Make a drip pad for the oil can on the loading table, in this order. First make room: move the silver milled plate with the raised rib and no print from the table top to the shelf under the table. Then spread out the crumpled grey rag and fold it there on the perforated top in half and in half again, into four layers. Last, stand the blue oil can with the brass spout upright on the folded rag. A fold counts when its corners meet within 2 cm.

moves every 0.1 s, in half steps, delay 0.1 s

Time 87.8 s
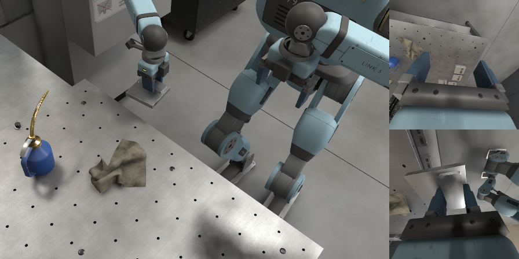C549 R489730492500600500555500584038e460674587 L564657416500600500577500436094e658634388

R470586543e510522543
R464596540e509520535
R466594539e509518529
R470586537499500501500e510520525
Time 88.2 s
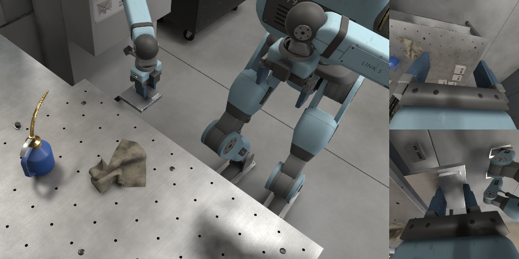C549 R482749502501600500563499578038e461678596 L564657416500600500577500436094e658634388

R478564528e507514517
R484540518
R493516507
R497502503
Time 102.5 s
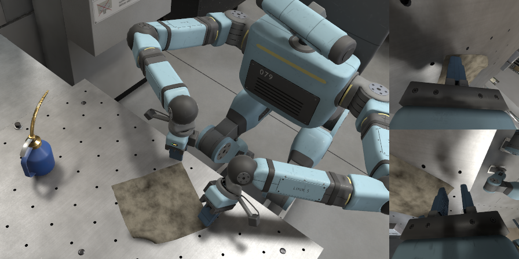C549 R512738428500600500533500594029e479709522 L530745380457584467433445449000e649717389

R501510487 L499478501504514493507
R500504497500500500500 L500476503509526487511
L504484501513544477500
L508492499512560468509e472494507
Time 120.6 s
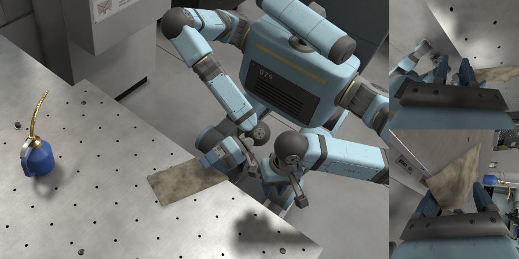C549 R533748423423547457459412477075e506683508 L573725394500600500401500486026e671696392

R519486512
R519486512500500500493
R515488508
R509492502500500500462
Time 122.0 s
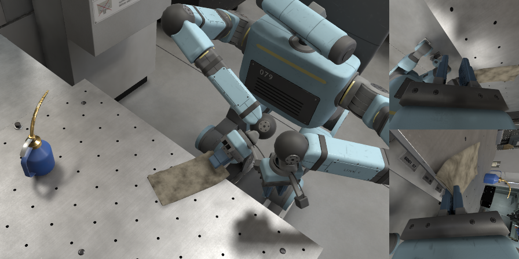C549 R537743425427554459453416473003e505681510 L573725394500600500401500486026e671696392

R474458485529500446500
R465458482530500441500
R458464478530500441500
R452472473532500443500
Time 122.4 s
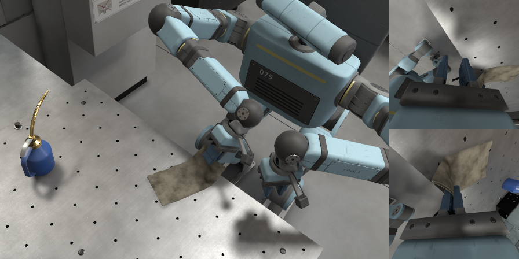C549 R532734422455586475425448458003e495686515 L573725394500600500401500486026e671696392

R447482469531500444500
R446490468529500446500
R443502468527500452500
R441514467524500457500
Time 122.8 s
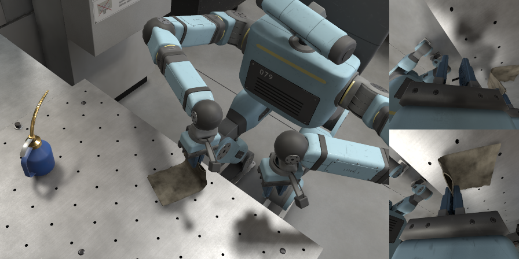C549 R520729416496600498413496451003e493697511 L573725394500600500401500486026e671696392

R444526469519500466500
R450532472514500475500
R463528481508500485500
R478522489502500494500
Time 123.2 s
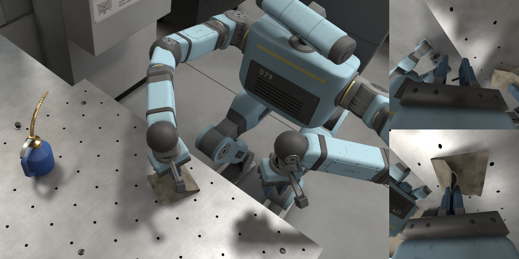C549 R508734409524596513416527453003e500708501 L573725394500600500401500486026e671696392

R488510495501500499500
hold
hold
hold
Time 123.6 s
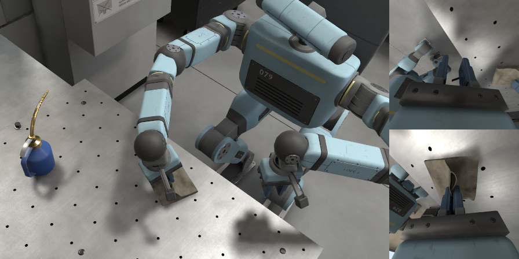C549 R505737407527595515417531453003e502710498 L573725394500600500401500486026e671696392

R496508499495502509500
R496518496490502518500
R493526496485500526500
R490532494482500532500
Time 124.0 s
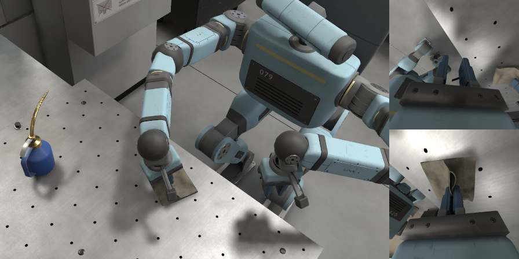C549 R504739407521597511415523453003e500710500 L573725394500600500401500486026e671696392

R491528495485502526500
R494518498490502518523
R491508495495500509500
R488502492
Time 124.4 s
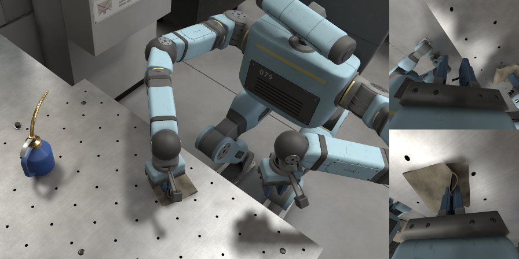C549 R503745406501600500412501452007e494708505 L573725394500600500401500486026e671696392

R488494492
R488486495501502501500
R494478498500512500500
R501474501500528500500
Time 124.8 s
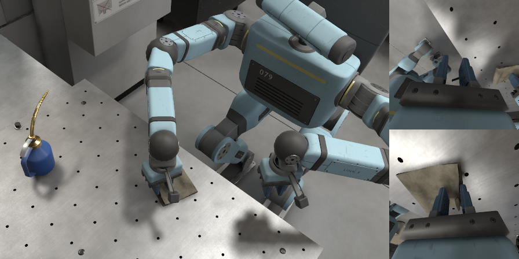C549 R500744404500600500412500452026e496708504 L573725394500600500401500486026e671696392

R506476502500548500503
R506480502500566500505
R506486502500578500500e504480504
R506494502500584500504
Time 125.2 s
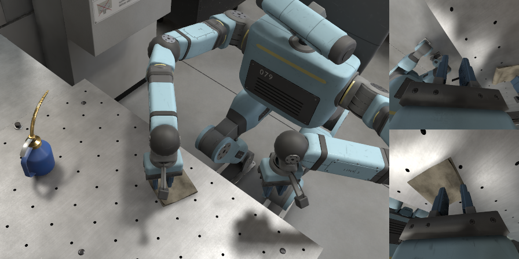C549 R501738405500600500401500485031e497705504 L573725394500600500401500486026e671696392

R506498502500586500500
R503500503500588500503
R503500503500586500500
R506498502500582500500
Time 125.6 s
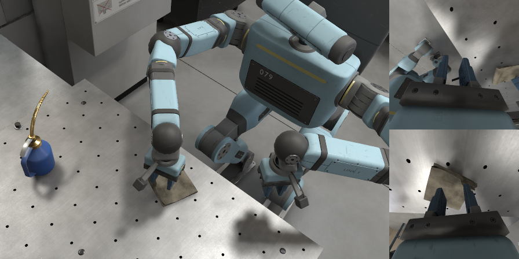C549 R502738405500600500413500549038e497702505 L573725394500600500401500486026e671696392

R504498501500568500500
R501500501499550499500
R501502501499526499500
hold
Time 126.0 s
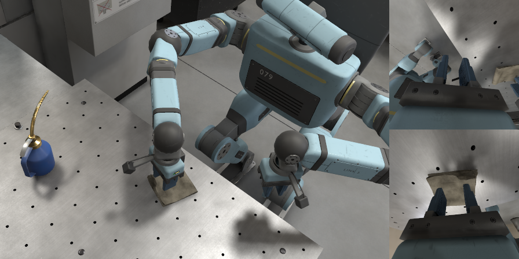C549 R503737405500600500449500586038e497701505 L573725394500600500401500486026e671696392

hold
R499502504500478500494
R499504510501454501480
R500508516501430501500
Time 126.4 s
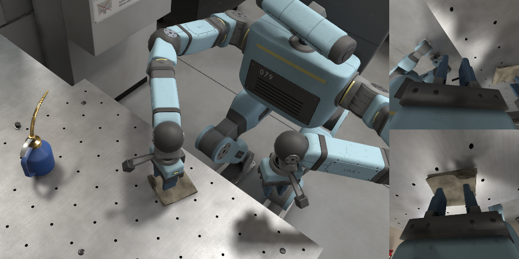C549 R503738406500600499446501584038e497701506 L573725394500600500401500486026e671696392

R498510520500412500480
R499512523500404500500
R497514521500408500495
R495520514500426500500
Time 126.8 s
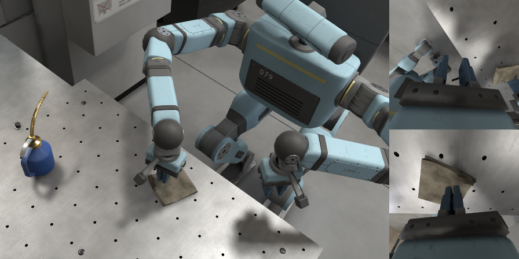C549 R502740410499600500407500536004e492703509 L573725394500600500401500486026e671696392

R491524508501448499500e489510506
R483520501501470499500
R474510499500488500500
R469504499
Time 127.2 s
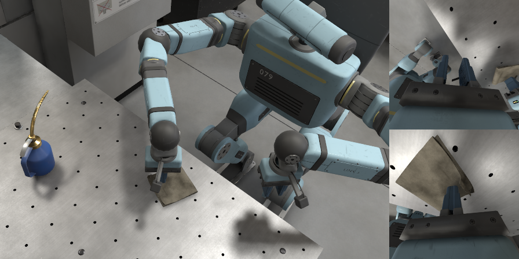C549 R500744412500600500400500494000e489705511 L573725394500600500401500486026e671695392

R469502499
R477500499
R483500498
R490504499
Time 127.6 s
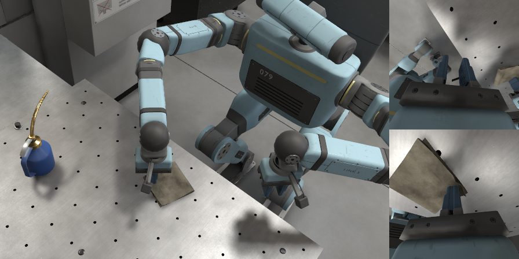C549 R494745412500600500400500493000e488706512 L573725394500600500401500486026e671695392

R496506499
R500496500500504500500
R501482501500512500500
R504470501500532500500
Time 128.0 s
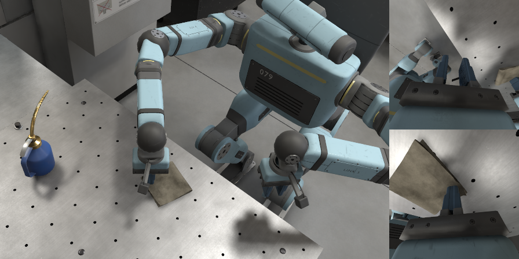C549 R493745412500600500400500495000e488707511 L573725394500600500401500486026e671695392

R508464499500552500500
R508470499500552500500
R507480501500540500500
R503490500500522500500
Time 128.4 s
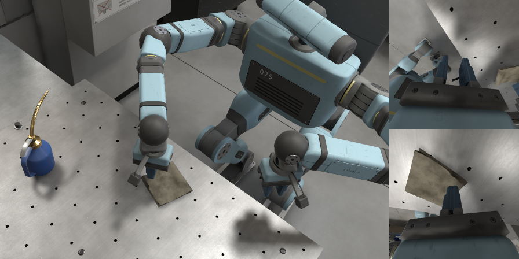C549 R494738412500600500404500526000e490703511 L573725394500600500401500486026e671695392

R501496499500508500500
hold
hold
R506510500502492504510
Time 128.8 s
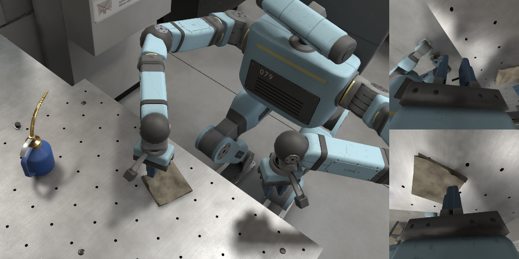C549 R494737412500600500407500536000e490702511 L573725394500600500401500486026e671695392

R511522496503484508514
R514532494504482511500
R514536494502482510500
R508530497
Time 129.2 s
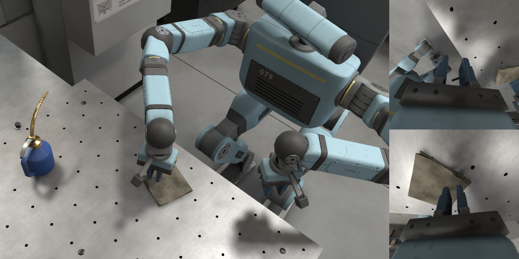C549 R496741411495600501404494527014e491703510 L573725394500600500401500486026e671695392

R501520499501496501516
R492508501
R486502504500500500514
R482500505
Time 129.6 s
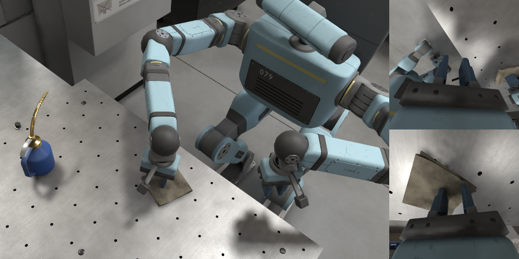C549 R497745410492600502403492522030e491704509 L573725394500600500401500486026e671695392

R483500504500500497500
R490502502500500494500
R497502500498500493500
R500502500497500492500
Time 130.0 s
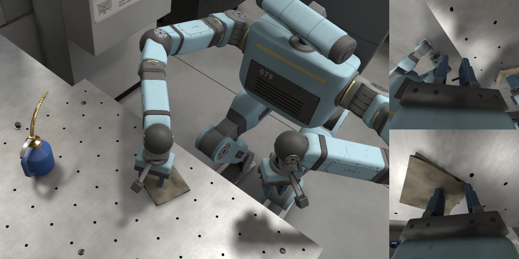C549 R494746411494600502403494522044e490705510 L573725394500600500401500486026e671696392

R500502500498500490500
R500496500498502493500
R501486501499504499500
R504476501500518500500
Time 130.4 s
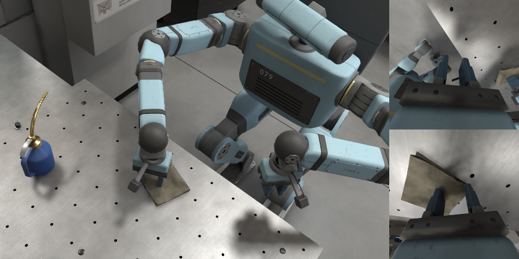C549 R494745411501600500403501523044e489706511 L573725394500600500401500486026e671696392

R507472504500534500500
R510472506500548500500
R510476506500556500500
R509482505501550501500
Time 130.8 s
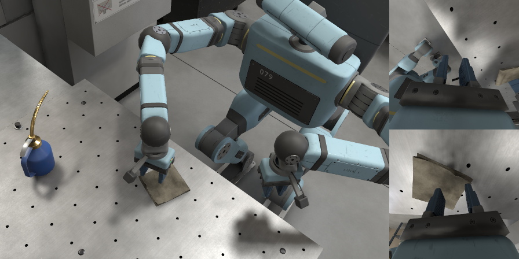C549 R495740412500600499411501545044e489703512 L573725394500600500401500486026e671696392

R507486504501536501500
R504492501500518500500
hold
hold
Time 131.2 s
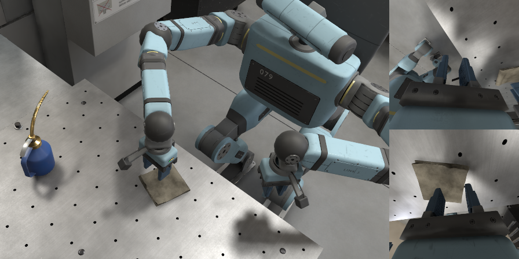C549 R497736413500600500427500568044e490700512 L573725394500600500401500486026e671696392

R484498500495506506503
R466494499488514513511e491482519
R438488498479524524500
R416482498471534536512
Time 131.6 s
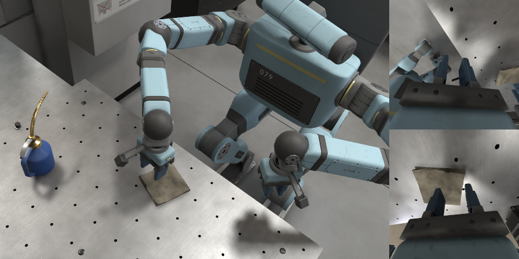C549 R493736413495600496431500572051e489699514 L573725394500600500401500486026e671696392

R401478500470540543500
R395476501472542547509
R394476502475542550500
R395474503480542552509
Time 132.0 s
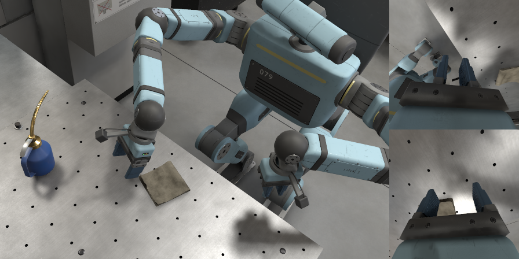C549 R472732412461590481455500589072e486693521 L573725394500600500401500486026e671696392

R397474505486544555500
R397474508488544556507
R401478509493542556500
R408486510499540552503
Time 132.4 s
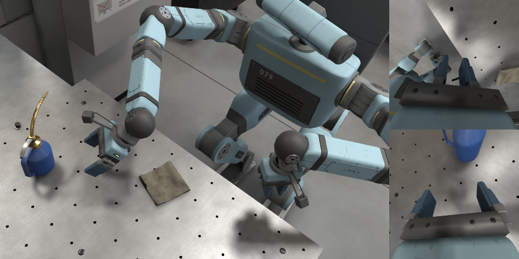C549 R449726414424564490487500599088e490690518 L573725394500600500401500486026e671696392

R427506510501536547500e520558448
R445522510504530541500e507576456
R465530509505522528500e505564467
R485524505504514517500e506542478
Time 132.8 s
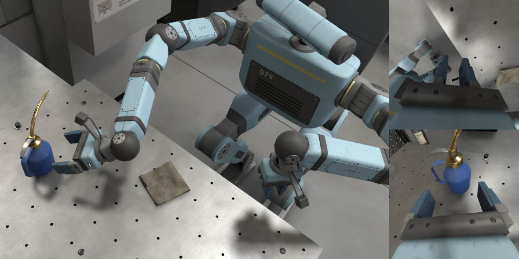C549 R432726416407534513514500599091e495701508 L573725394500600500401500486026e671696392

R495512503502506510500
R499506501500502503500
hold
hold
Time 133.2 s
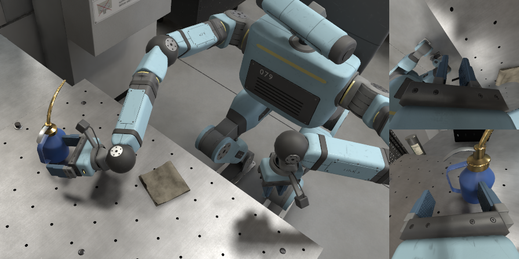C549 R430729417405525519520500598091e496706505 L573725394500600500401500486026e671696392

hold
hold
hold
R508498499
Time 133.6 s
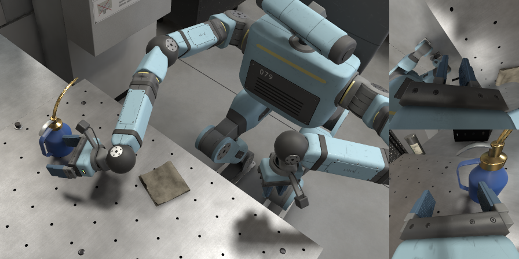C549 R430729417405526520520500598091e496707505 L573725394500600500401500486026e671696392

R520496502500502500500
R529492515500510500500
R533494532500516500500
R528500549500522500500
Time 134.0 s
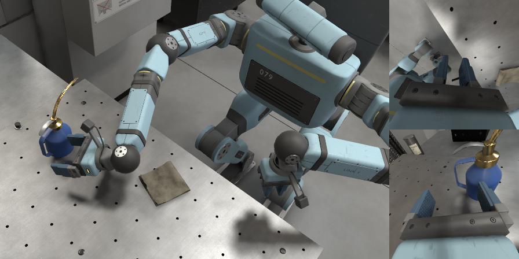C549 R434729418406526523524500597091e496705505 L573725394500600500401500486026e671696392

R520504555500526500500
R511508545500522500500
R505508531500514500500
R501506517
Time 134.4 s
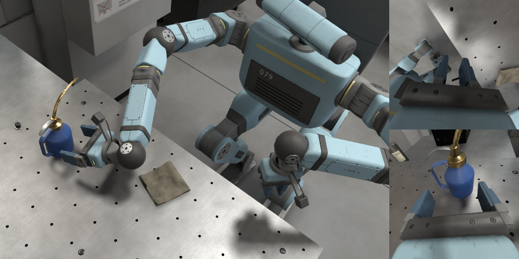C549 R438729428411525538539501592091e493702509 L573725394500600500401500486026e671696392

hold
hold
hold
R486504506
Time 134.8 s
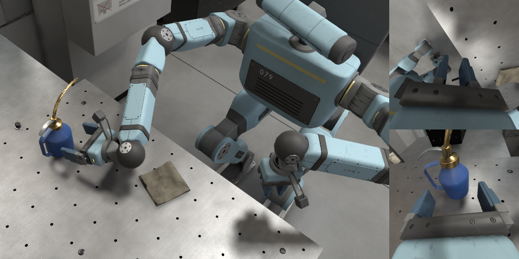C549 R439730431412525540541501591091e492702510 L573725394500600500401500486026e671696392

R471506512
R459510517
R452512521
R453514523
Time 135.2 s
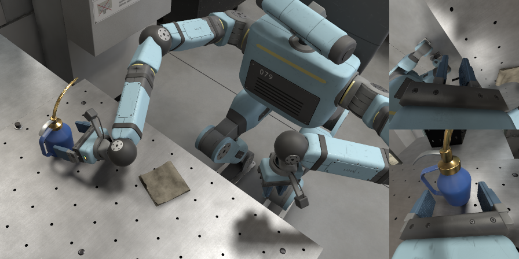C549 R432732433412526540542501591091e490703512 L573725394500600500401500486026e671696392

R459514519
R468510515
R478506510
R488502505
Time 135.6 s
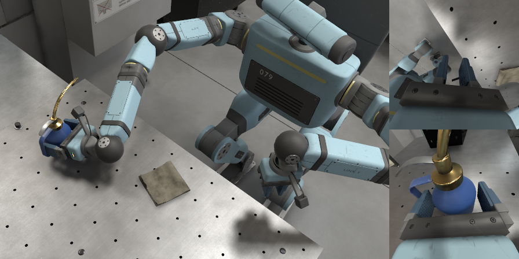C549 R423734437412526540541500591091e486705515 L573725394500600500401500486026e671696392

R496500502
hold
R500500500500500500460
R500500500500500500460
R500500500500500500460
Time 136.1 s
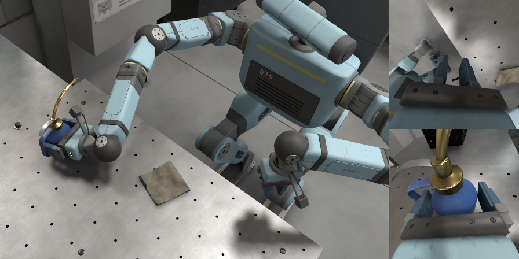C549 R422734438412526540541501591091e486705515 L573725394500600500401500486026e671696392

hold
R500500500500500500490
R500500500500500500490
R500496500500500500490
R500484500
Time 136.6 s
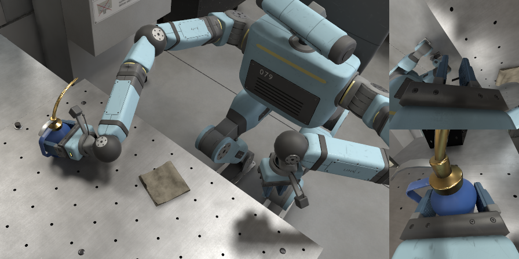C549 R422734438412526540541501591077e486705515 L573725394500600500401500486026e671696392

R501468501
R501448501
R501438501
R503458500
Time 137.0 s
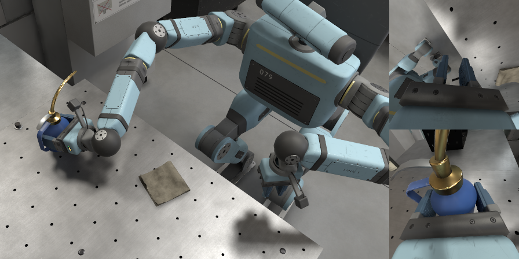C549 R422726438412526540541500591077e486702516 L573725394500600500401500486026e671696392

hold
hold
hold
R515498495500494500500
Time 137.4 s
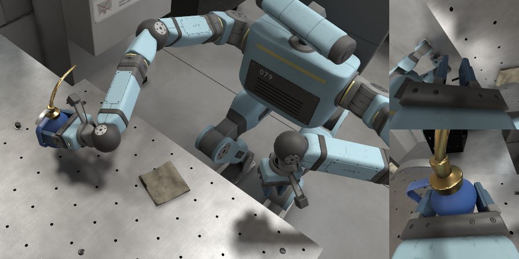C549 R422723438412526540541500591077e487700516 L573725394500600500401500486026e671696392

R535496485500486500500
R558496474500474500500
R579496466500466500500
R594496460500460500500
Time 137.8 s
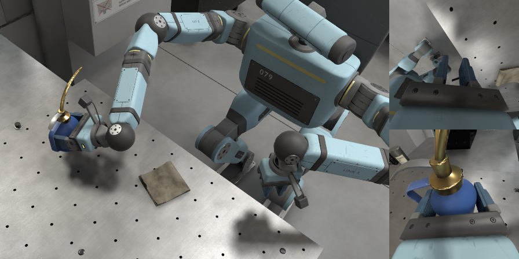C549 R432723433407526526527500596077e486696519 L573725394500600500401500486026e671696392

R598494459500458500500e505462518
R599496457500458500500e509466514
R601496456500456500500e508474509
R602496457500456500500e507478507
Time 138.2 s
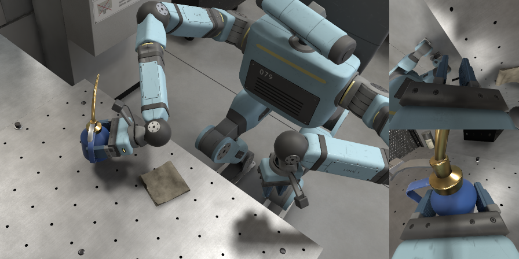C549 R454723424403526496495500600077e487689523 L573725394500600500401500486026e671696392

R602496457500456500500e509480502
R602496457500458500500e511484499
R599500457500460500500e512488495
R590508462500464500500e511496491
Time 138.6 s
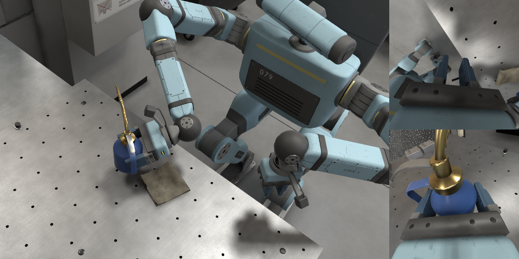C549 R477722415410526465463500593077e489684524 L573725394500600500401500486026e671696392

R576514469500472500500e509500487
R562520475500478500500e509506484
R550524480500484500500e509508484
R536520486500490500500
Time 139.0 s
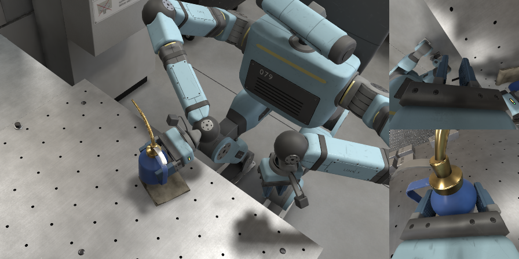C549 R493726409419526447445500584077e491684521 L573725394500600500401500486026e671696392

R521512492500494500500
R511504496
hold
hold
